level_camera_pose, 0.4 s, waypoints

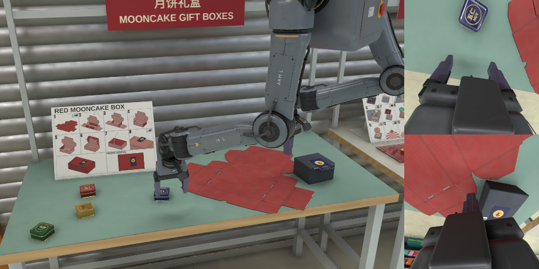R 334 658 1441, 0 100 0, 72 0 69, 0. L -114 690 1194, -6 98 21, 96 0 29, 84. Base. Camera 775, 0 37 93, 100 1 0
R583664610500600500572500569000 L471672549494598521596500529084 B500500500

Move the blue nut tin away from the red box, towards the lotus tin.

L472672549494597521596500529084 B526550404
